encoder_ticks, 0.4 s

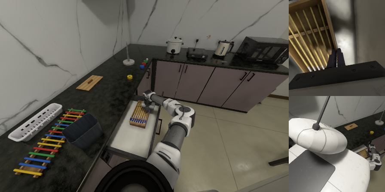R joints 55 80 -107 74 -97 73 51, 793 -191 742, -2 -5 -100, -49 -87 5, 5. Torso joints 682. Base. Head -14 43. Camera 251 -20 1479, 71 -17 -68, -24 -97 0
2677,2956,827,2889,939,2875,2630,5,682,0,0,2048,1892,2536

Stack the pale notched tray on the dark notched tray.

2687,2942,831,2886,941,2854,2616,0,682,0,0,2048,1892,2536
